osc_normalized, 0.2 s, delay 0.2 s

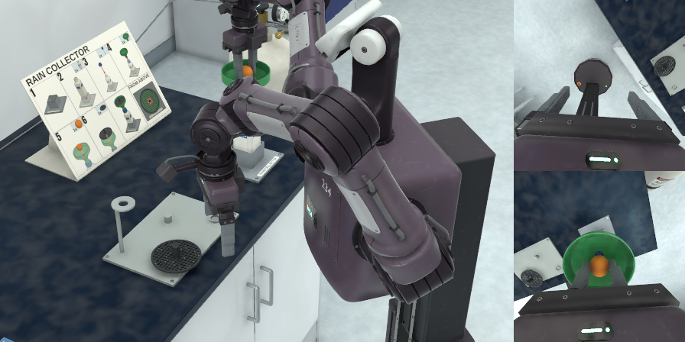R 44 -785 281, 0 1 -100, -90 -44 0, 34. L 302 -61 379, 0 0 -100, 0 -100 0, 110. Base. Camera 572 1089 1319, -23 -79 -57, -96 29 -1

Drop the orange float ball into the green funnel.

[0.000, 0.000, -0.046, 0.000, 0.000, 0.000, 0.41, 0.000, 0.000, 0.000, 0.000, 0.000, 0.000, -1.00, 0.000, 0.000, 0.000]
